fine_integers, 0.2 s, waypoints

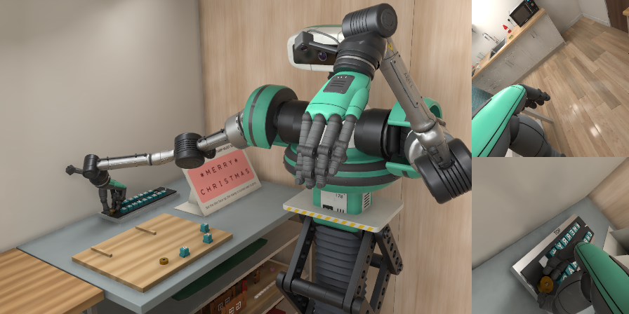R 158 -797 38, 0 1 -100, -96 -29 0, 28, tips 15 24 124, 23 67 125, 6 67 125, -9 40 58, -21 40 52. L 562 248 494, 0 0 -100, -100 0 0, 96, tips 15 12 123, 21 -106 124, 4 -106 125, -13 -107 122, -28 -104 102. Base. Camera 1192 578 728, -75 -59 -29, -61 79 -3
15809,-79683,3768,-25183,18726,61,2769,1457,2428,12411,2307,6673,12523,615,6721,12489,-945,3986,5754,-2120,4009,5196,56175,24814,49434,22198,-22181,12,9600,1507,1202,12308,2107,-10566,12423,399,-10620,12530,-1252,-10691,12154,-2812,-10440,10220,0,0,0

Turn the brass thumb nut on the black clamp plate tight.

15849,-79732,3630,-25631,18037,42,2744,1444,2392,12410,2366,6692,12575,616,6665,12489,-956,3980,5747,-2084,4014,5188,56191,24798,49417,22200,-22181,9,9600,1507,1202,12308,2107,-10566,12423,399,-10620,12530,-1252,-10690,12154,-2812,-10440,10220,0,0,3
